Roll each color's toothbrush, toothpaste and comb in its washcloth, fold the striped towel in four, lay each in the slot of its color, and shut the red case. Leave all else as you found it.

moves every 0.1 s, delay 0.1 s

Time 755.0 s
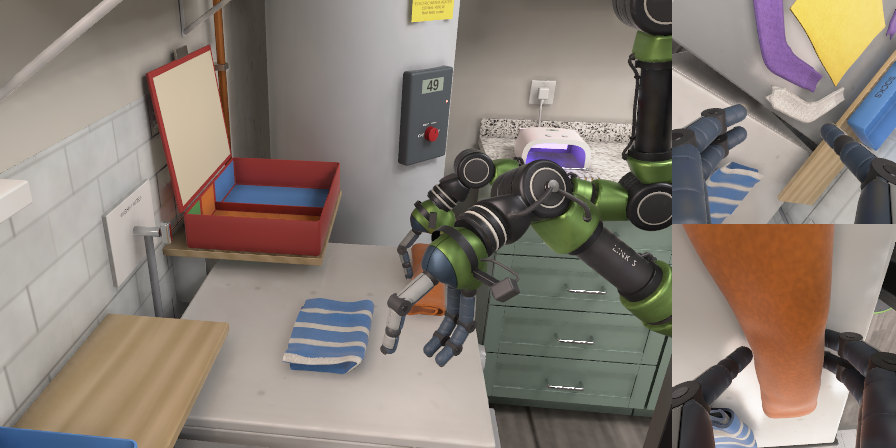C525 R547649518495596473598500481058t500463646i512538647m488538647e652606519 L523606399460588474425453453069t500543645i512458647m488457647e632607410

Rt500505500i500495500m500495500
Rt500505500i500495500m500495500
Rt500505500i500495500m500495500
Rt500505500i500495500m500495500
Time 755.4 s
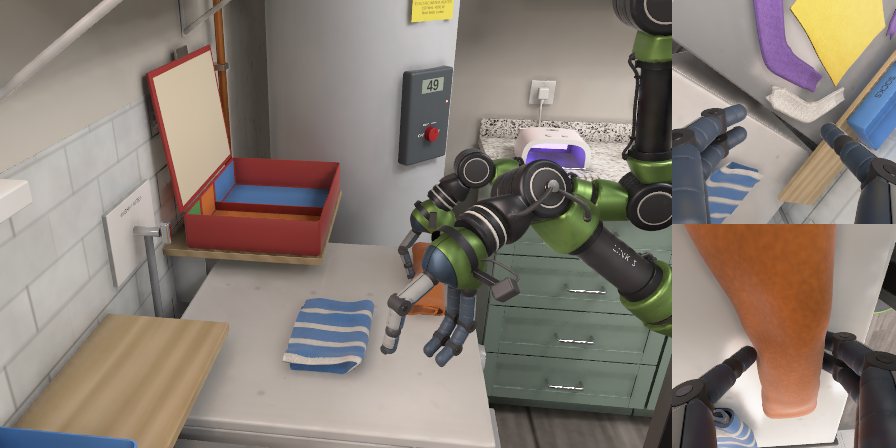C525 R547649518495596473598500481050t500467646i512533647m488535647e652606519 L523606399460588474425453453069t500543645i512458647m488457647e632607410

Rt500505500i500495500m500495500
Rt500506500i500494500m500494500
Ri500494500
Rt500501500i500494500m500494500
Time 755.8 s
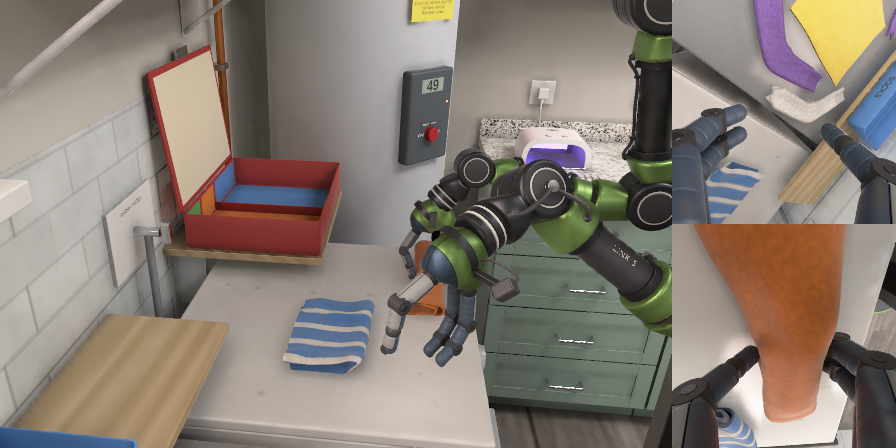C525 R547649518495596473598500481043t500469646i512528647m488532647e652606519 L523606399460588474425453453069t500543645i512458647m488457647e632607410

Ri500494499m500494499
Rt500501499i500494499m500494499
Ri500494499m500494499
Ri500495500
